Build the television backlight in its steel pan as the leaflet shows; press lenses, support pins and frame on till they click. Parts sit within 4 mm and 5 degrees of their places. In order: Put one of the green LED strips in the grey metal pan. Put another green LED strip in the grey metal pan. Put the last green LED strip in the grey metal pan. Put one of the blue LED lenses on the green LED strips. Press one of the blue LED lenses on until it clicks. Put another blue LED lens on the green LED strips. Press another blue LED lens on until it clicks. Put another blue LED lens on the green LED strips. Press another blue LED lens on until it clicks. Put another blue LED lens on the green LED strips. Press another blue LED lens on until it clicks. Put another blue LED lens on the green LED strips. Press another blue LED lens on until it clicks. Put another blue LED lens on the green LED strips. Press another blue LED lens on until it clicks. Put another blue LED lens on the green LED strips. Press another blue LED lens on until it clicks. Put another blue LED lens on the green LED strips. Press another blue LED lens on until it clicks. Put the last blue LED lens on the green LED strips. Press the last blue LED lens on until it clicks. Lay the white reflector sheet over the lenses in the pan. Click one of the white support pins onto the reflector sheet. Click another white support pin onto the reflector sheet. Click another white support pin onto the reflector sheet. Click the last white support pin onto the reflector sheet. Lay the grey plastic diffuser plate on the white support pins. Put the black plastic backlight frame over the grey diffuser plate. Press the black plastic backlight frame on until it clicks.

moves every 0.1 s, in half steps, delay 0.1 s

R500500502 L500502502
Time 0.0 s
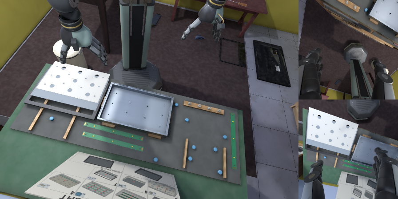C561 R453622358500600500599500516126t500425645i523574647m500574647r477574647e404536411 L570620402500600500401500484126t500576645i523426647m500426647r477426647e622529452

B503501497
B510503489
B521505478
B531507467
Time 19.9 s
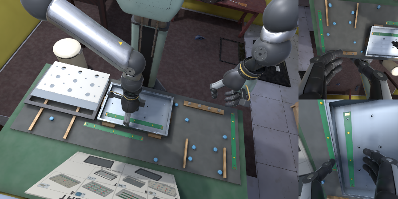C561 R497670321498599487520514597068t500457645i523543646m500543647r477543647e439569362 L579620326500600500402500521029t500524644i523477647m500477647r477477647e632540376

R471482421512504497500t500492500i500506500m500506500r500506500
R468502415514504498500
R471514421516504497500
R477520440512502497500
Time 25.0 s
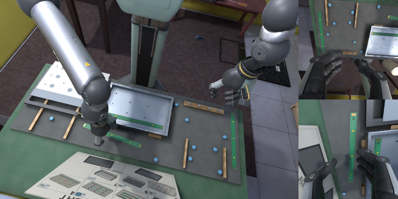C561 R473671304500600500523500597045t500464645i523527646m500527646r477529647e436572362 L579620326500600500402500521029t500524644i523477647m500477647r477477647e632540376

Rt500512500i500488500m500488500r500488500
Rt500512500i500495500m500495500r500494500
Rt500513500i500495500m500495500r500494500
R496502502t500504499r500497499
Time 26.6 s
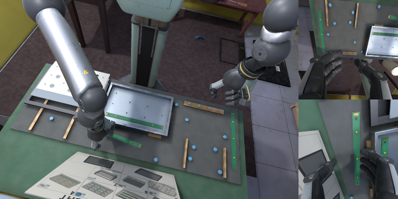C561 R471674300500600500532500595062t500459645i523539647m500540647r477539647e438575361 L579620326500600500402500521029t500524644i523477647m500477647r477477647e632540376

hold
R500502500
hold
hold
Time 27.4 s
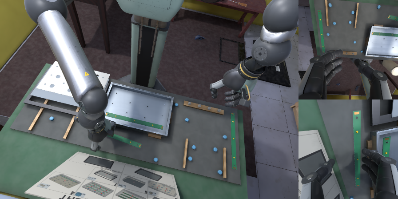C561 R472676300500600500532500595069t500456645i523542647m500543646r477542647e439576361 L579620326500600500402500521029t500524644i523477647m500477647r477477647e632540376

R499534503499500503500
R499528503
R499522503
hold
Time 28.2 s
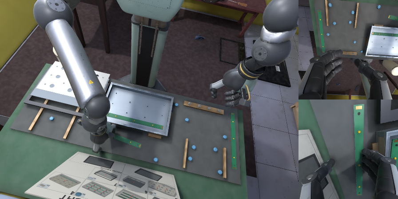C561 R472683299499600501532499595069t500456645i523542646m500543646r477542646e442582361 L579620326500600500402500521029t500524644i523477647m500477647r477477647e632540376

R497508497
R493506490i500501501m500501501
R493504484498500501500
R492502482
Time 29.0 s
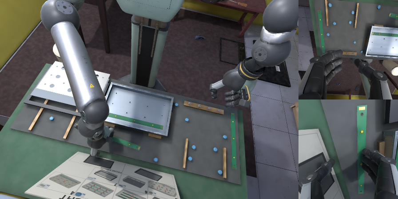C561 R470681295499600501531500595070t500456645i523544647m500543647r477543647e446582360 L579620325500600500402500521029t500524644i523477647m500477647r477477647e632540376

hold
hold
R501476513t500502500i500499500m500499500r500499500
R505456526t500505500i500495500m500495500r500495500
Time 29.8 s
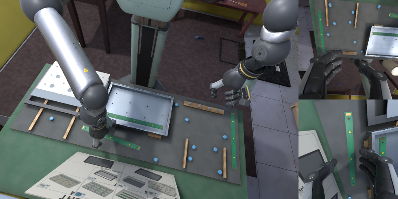C561 R472674302500600500531500595053t500464645i523534647m500534647r477534647e437576361 L579620326500600500402500521029t500524644i523477647m500477647r477477647e632540376

Rt500512500i500488500m500488500r500488500
Rt500512500i500488500m500488500r500488500
Rt500512500i500488500m500488500r500488500
Rt500504499i500497499m500497499r500497499
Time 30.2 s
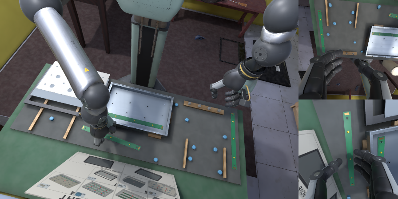C561 R473674303500600500531500595022t500479645i523519647m500519647r477518647e436575362 L579620326500600500402500521029t500524644i523477647m500477647r477477647e632540376

Rt500512496i500493498m500493498r500493498
Rt500521491i500488496m500488496r500488496
Rt500500501i500499500m500499500r500499500
Rt500497503i500500501m500500501r500501501
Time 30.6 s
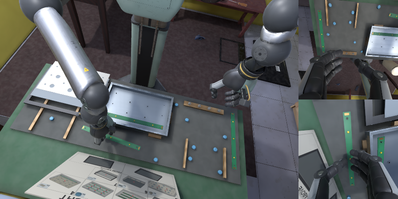C561 R473674303500600500532500595001t500492641i523511645m500510645r477510645e436575362 L579620326500600500402500521029t500524644i523477647m500477647r477477647e632540376

Rt500500501i500499500m500499500r500499500
Rt500499501i500500501m500501501r500500501
Rt500498501i500501501r500501501
Ri500502501
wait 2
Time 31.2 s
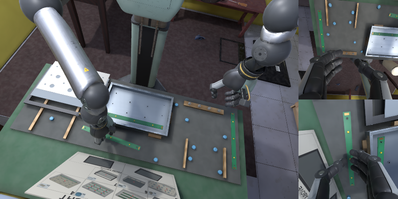C561 R473674303500600500531500595009t500486645i523513647m500513646r477513647e436575362 L579620326500600500402500521029t500524644i523477647m500477647r477477647e632540376

R498508505
R500524509
R500536509
R499536507
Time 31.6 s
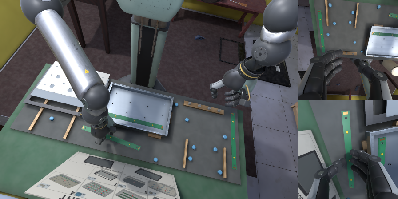C561 R473678304500600500532500595009t500486645i523513647m500513646r477513647e436578361 L579620326500600500402500521029t500524644i523477647m500477647r477477647e632540376

R499530507
R500524504
R500518504
hold
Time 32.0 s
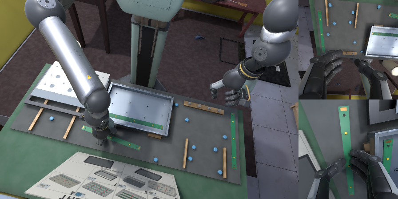C561 R473683304500600500531500595009t500486645i523513647m500513646r477513647e437581361 L579620326500600500402500521029t500524644i523477647m500477647r477477647e632540376

hold
R499510503
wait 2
R499506503t500502500i500497500m500497500r500497500
R499502503t500504500i500495500m500495500r500495500
hold
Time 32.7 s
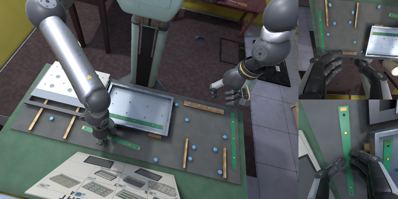C561 R473683304500600500531500595009t500486645i523513647m500513647r477513647e437581361 L579620326500600500402500521029t500524644i523477647m500477647r477477647e632540376

R497502503t500504500i500495500m500495500r500495500
Rt500504500i500495500m500495500r500495500
Rt500502499i500499499m500499499r500498499
R497504503501500502500t500508496i500497498m500496498r500496498
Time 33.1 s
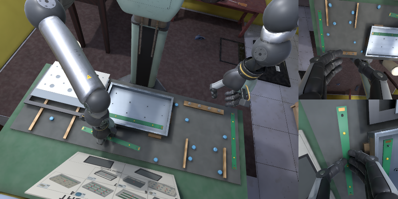C561 R473683304500600500531500595002t500488645i523508647m500508647r477508647e437581361 L579620326500600500402500521029t500524644i523477647m500477647r477477647e632540376

Rt500514493i500494496m500494496r500493496
Rt500516492i500492496m500492496r500492496
R497500503
R497480503i500492497
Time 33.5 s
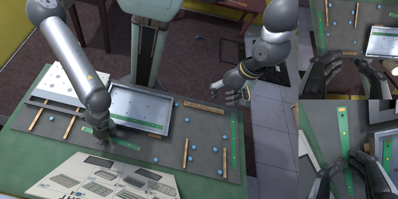C561 R473683304499600500531500595002t500488645i523508646m500508646r477508647e437581361 L579620326500600500402500521029t500524644i523477647m500477647r477477647e632540376

R500456504
R507430510
R514420522
R533442549499496498500e485456507
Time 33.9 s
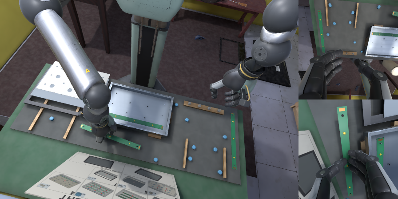C561 R474674305499600500531500595002t500488645i523508646m500508646r477508647e435575362 L579620325500600500402500521029t500524644i523477647m500477647r477477647e632540376

R554476570499492498500e490464507 Le495494498
R560496580500492500500e499474503
R564500583500492500500e511482500
R562504584502492499500
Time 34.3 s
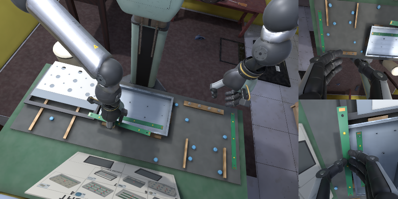C561 R484666318499600499527501596002t500488645i523508646m500508646r477508646e432567363 L579620326500600500402500521029t500524644i523477647m500477647r477477647e632540376

R561504582502494499500
R552516571501494497500
R542530558501494497500
R525540537
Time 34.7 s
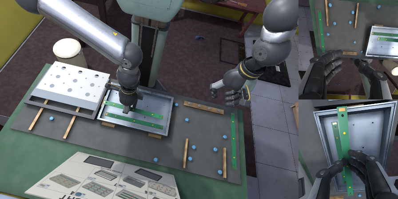C561 R498669336500600500522500598002t500488645i523508646m500508646r477508647e436569362 L579620326500600500402500521029t500524644i523477647m500477647r477477647e632540376

R510540517
R501526506
hold
hold
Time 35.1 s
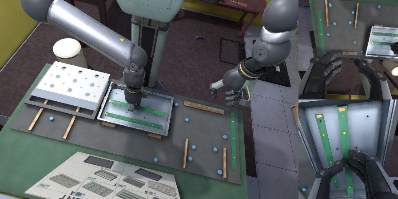C561 R501675339500600500521500598002t500488645i523508646m500508646r477508647e437573361 L579620326500600500402500521029t500524644i523477647m500477647r477477647e632540376

hold
R501514502
R501524502503500501500
R499524503
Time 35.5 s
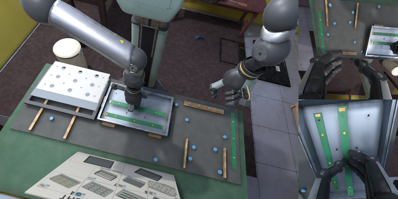C561 R501677340500600501521499598002t500488645i523508646m500508646r477508647e438573361 L579620326500600500402500521029t500524644i523477647m500477647r477477647e632540376

R499518503
R497516503
R497516503
hold
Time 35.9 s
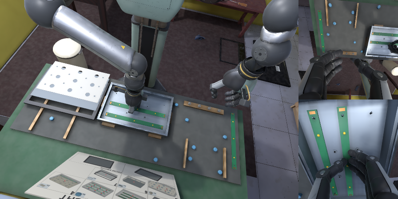C561 R501681340500600502521498598002t500488645i523508646m500508646r477508647e439576361 L579620326500600500402500521029t500524644i523477647m500477647r477477647e632540376

hold
Rt500515493m500492497 L507510501499482498500i500502500m500502500r500502500
R499502503t500511495i500495498m500495498r500495498 L517520499499462498500t500496500i500505500m500505500r500505500
Rt500503498i500501499m500500499r500500499 L525528497500450500500t500492500
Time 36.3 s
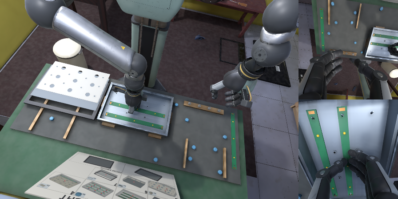C561 R501681340500600501521499598002t500489645i523508647m500508647r477508647e439577361 L581622326500600500401500512028t500524644i523478647m500478647r477478647e632540376

R499500503t500497500i500504500m500504500r500504500 L530532498500444500500t500491500i500505500m500505500r500505500
R499496503i500505500m500505500r500505500 L530532498500440500500t500496500i500505500m500505500r500505500e515520504
R499486503t500496501 L530532498500438500500t500496500i500505500m500505500r500505500e513516505
R496468502i500502500m500502500r500502500 L530532498497438499500t500493498i500504499m500504499r500504499
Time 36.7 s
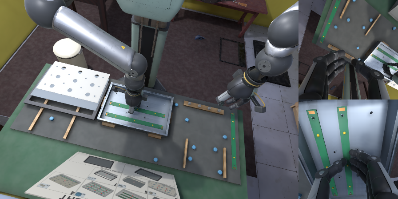C561 R501680340500600502521499598007t500487645i523512646m500512646r477512646e439576361 L587628324500600501405500469015t500517644i523484647m500484647r477484647e636546377

R493452503t500499500 L528532498499440498500t500500501i500501500m500501500r500501500
R473440508 L530532498499440498500t500499500i500501500m500501500r500501500
R447438513e451436518 L530534498499438498500t500491496i500506498m500506498r500506498
R420458518e437434526 L528532498500438500500t500500501i500501500m500501500r500501500
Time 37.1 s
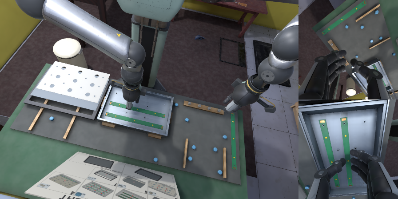C561 R497669340500600501521499598010t500485645i523513646m500513646r477513646e435570362 L594635323500600500429500429010t500514644i523487646m500487646r477487646e639551378

R405482523500500500500e420462532 L530532498500440500500
R399496524e415482536 L530532498497440499500t500504502
R396498523500500500500 L530534498499438498500
R397498525 L530532498499438498500
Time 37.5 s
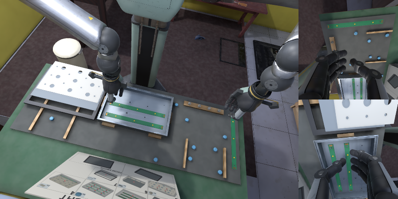C561 R474664345500600501521499598010t500485645i523513646m500513646r477513646e413560372 L602644321500600500474500403008t500514645i523488646m500488646r477488646e642558380

R399498524498500501500 L531532497499438498500t500501500e506512504
R399498524 L530532498499440498500
R398496522 L530532498497440499500
R397498525 L530532499498440501500
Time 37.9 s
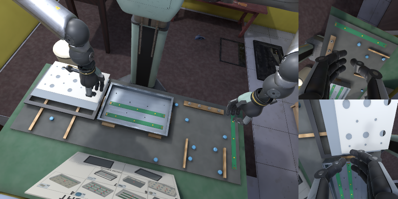C561 R455664350500600500521500598010t500485645i523513646m500513646r477513646e399559381 L608650320500600500515500401009t500515645i523488646m500488646r477488646e643561381

R401498523 L531532497500438500500e504524500
R417498520 L529532496499438498500e504528498
R435498516 L530534498499438498500
R465500509 L531532497499440498500
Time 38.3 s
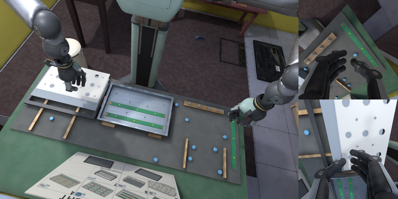C561 R435663354500600500521500598010t500485645i523513646m500513646r477513646e385560396 L614657319500600500559500419009t500515645i523488646m500488646r477488646e645567382

R488500503498500501500 L531532497498440501500
L530532498498438501500
R501502502 L528530498499440498500
L523530498499448498500
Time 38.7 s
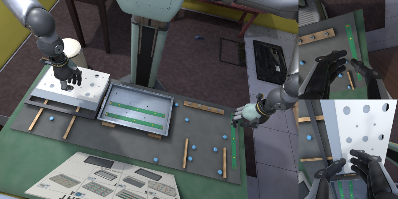C561 R432663354500600500521500598010t500485645i523513646m500513646r477513646e382560400 L621664318500600500589500454009t500515645i523488646m500488646r477488646e646570383

L517532499499456498500
L513538501500474500500
L509542500e499516492
L503528503e501516497
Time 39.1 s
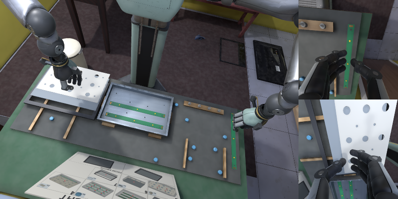C561 R432663354500600500521500598010t500485645i523513646m500513646r477513646e382560399 L625673317500600501598500479009t500515645i523488646m500488646r477488646e645573381

hold
L499500503
hold
hold
hold
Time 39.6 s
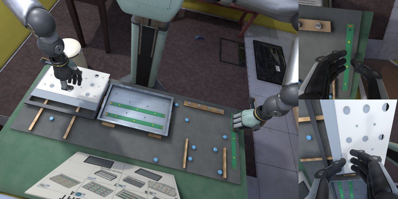C561 R432663354500600500521500598010t500485645i523513646m500513646r477513646e382560399 L625674317500600501598500479009t500515645i523488646m500488646r477488646e645574382

hold
L500500500
hold
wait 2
L496516502
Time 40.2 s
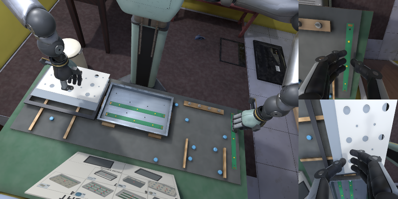C561 R432663354500600500521500598010t500485645i523513646m500513646r477513646e382560399 L626674317500600501598500479009t500515645i523488646m500488646r477488646e645574381

L496530502
L496532502
L498528501
Re500498500 L499524503e498514495
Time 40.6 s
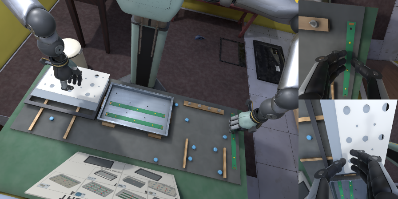C561 R432663354500600500521500598010t500485645i523513646m500513646r477513646e382560399 L625680316500600501598500479009t500515645i523488646m500488646r477488646e644575380

L499518503
L500510504
hold
hold
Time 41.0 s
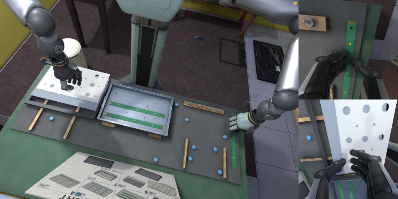C561 R432663355500600499521501598010t500485645i523513646m500513646r477513646e382560399 L625682316500600500598500479009t500515645i523488646m500488646r477488646e644577379

L501504502t500497500i500503500m500503500r500502500
L501500502t500496500i500504500m500504500r500504500
Li500504500
Lt500496500i500504500m500505500r500504500
Lt500496500i500499500m500505500r500504500
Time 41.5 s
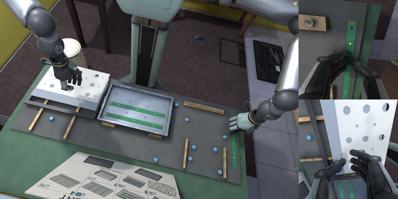C561 R432663354500600500521500598010t500485645i523513646m500513646r477513646e382560399 L625682316500600500598500479004t500512645i523490647m500490646r477490646e644577379

Lt500501500m500500501r500504500
L499502503t500499500i500501500m500501500r500501500
Lt500493497i500504499m500504498r500503498
L501498502t500487494i500508497m500507497r500506497
L499478503t500483492i500509497m500509496r500508497
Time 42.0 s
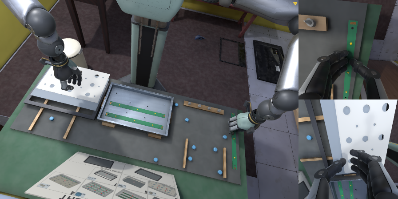C561 R432663354500600500521500598010t500485645i523513646m500513646r477513646e382560399 L625682316500600500598500479002t500512645i523492646m500492647r477492647e644577379

L496454502r500508497
L483430506
L468424512500504500500
L456450515503516501500i500508496
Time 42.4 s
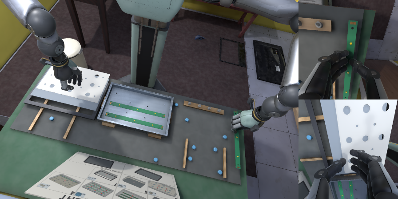C561 R432663354500600500521500598010t500485645i523513646m500513646r477513646e382560399 L624673317500600500598500479002t500511645i523492647m500492647r477492647e646576382

L447480515505528502500
L434498519506534504500
L420502523506536504500
L415502525506536504500
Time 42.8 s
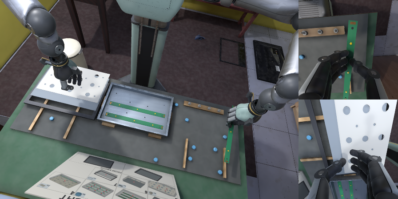C561 R432663354500600500521500598010t500485645i523513646m500513646r477513646e382560399 L613666320499600503592502462002t500511645i523492647m500492647r477492647e645574381

L414500528506536504500e476486462
L414500528504536505500e471484460
L415500525504534505500
L417502526506534504500
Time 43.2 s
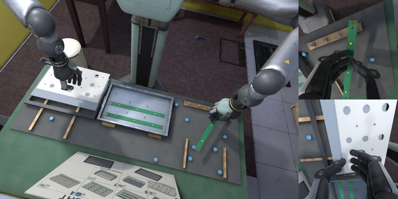C561 R432663354500600500521500598010t500485645i523513646m500513646r477513646e382560399 L594666326498600507578506438002t500511645i523492647m500492647r477492647e640572373

L415502525506536504500
L413502526507536506500
L416502527505534506500
L416502527504536505500e449488451
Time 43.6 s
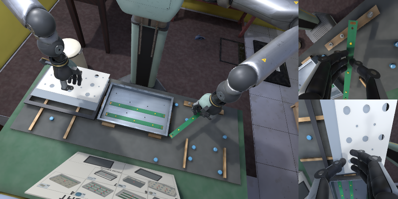C561 R432663354500600500521500598010t500485645i523513646m500513646r477513646e382560399 L573666332498599513556512418002t500511645i523492647m500492647r477492647e630570361

L417500526506536504500e441486448
Re499504498 L415502525506536504500e430480448
L415504525504534505500e428474451
L415500525504534505500e427480456
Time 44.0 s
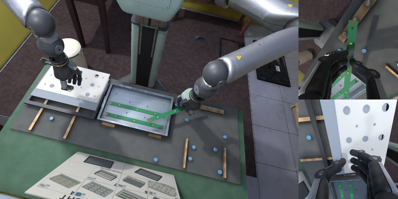C561 R432663355500600500521500598010t500485645i523513646m500513646r477513646e382560399 L557666337499599517534516407002t500511645i523492647m500492647r477492647e619567352

L417500526506534504500e422492458
L417502526506534504500e421498461
L417502524504536505500e421498466
L421502525504536505500e419500471
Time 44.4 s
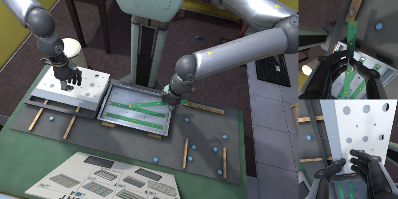C561 R432663354500600500521501598010t500485645i523513646m500513646r477513646e382560400 L536666344502598521505521402002t500511645i523492647m500492647r477492647e597565341

L429506523506534504500e419500477
L442512517504526505500
L456524515503518503500
L474536510501508502500
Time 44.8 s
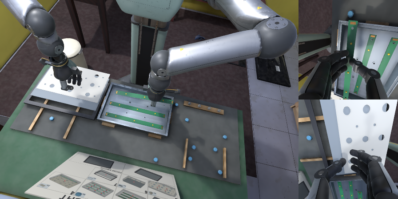C561 R432663355500600500521500598010t500485645i523513646m500513646r477513646e382561400 L523668348505597524484524404002t500511645i523492647m500492647r477492647e585565338

L487542506
L497528503
hold
hold
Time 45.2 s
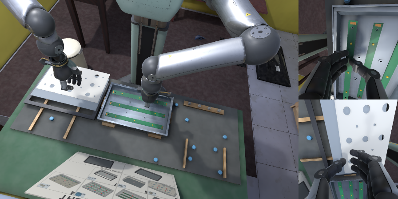C561 R432663354500600500521500598010t500485645i523513646m500513646r477513646e382561400 L519675349505597524480525405002t500511645i523492647m500492647r477492647e580570337

hold
hold
hold
L503502501
L505502502
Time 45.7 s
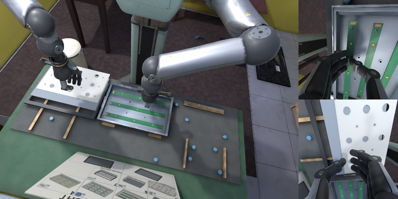C561 R432663354500600500521500598010t500485645i523513646m500513646r477513646e382561400 L519675349505597524480525405002t500511645i523492647m500492647r477492647e580570337

L503502503500502500500
hold
hold
hold
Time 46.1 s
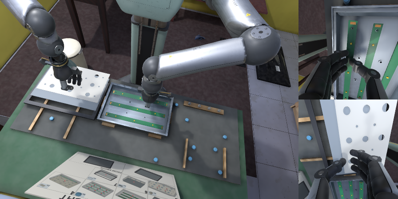C561 R432663354500600500521500598010t500485645i523513646m500513646r477513646e382561400 L519675349506597524480525405002t500511645i523492647m500492647r477492647e580570337

L502508505502500499500
L501514508
L501516508501502497500
L502514504
L501514502500500500500
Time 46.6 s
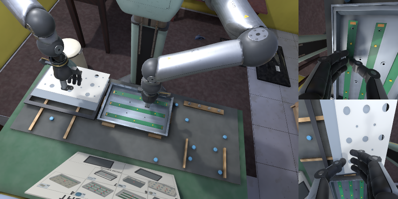C561 R432663354500600500521500598010t500485645i523513646m500513646r477513646e382561400 L519677350507597525479526406002t500511645i523492647m500492647r477492647e579572336

L501514502
hold
hold
Lt500484492
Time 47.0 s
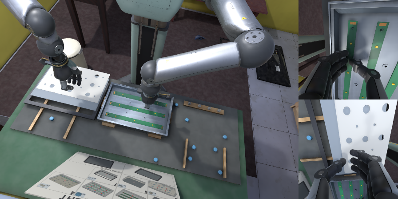C561 R432663355500600500521500598010t500485645i523513646m500513646r477513646e382561400 L519679350507596525479526406002t500511645i523492647m500492647r477492647e578573336

Lt500488494i500505497m500506497r500505497
Lt500497498i500500499m500500499r500500499
Lt500503500i500496500m500496500r500496500
Lt500504500i500496500m500495500r500496500
Lt500505500i500496500r500496500
Li500498500m500498500r500498500
